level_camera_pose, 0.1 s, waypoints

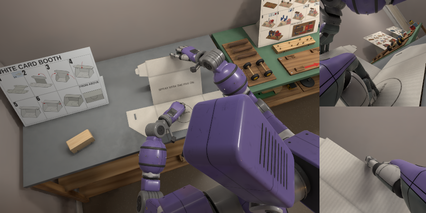R 98 809 698, -25 95 17, -43 -26 86, 0, tips 64 96 80, 23 80 105, 4 84 111, -13 78 106. L 104 947 509, 36 81 45, -50 58 -64, 0, tips 21 -44 80, 18 -44 123, 6 -43 75, -10 -40 66. Base. Camera 960, -1 87 49, 100 1 0
R525702425475595517457474586000t500500500i500500500m500500500r500500500 L526737377536581545450558436000t500500500i500500500m500500500r500500500 B500500500

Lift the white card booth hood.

R532692410473596508434475571000t499500499i500499499m500501501 L526739379536582544449557436000i499496502
